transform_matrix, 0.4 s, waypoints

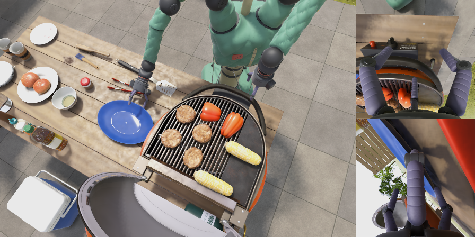R 444 -676 45, 77 -43 -47, -41 23 -88, 102. L 494 -30 235, 0 0 -100, 0 100 0, 102. Camera 1007 -348 1175, -38 -6 -92, 3 100 -7
right matrix: -0.492 -0.409 0.769 0.444 -0.871 0.233 -0.433 -0.676 -0.002 -0.882 -0.471 0.045; gripper: 0.102
left matrix: -1.000 0.001 -0.002 0.494 0.001 1.000 0.002 -0.030 0.002 0.002 -1.000 0.235; gripper: 0.102

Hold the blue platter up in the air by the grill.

right matrix: -0.493 -0.409 0.768 0.460 -0.870 0.233 -0.434 -0.685 -0.001 -0.882 -0.471 0.032
left matrix: -1.000 0.000 -0.001 0.494 0.000 1.000 0.001 -0.030 0.001 0.001 -1.000 0.235
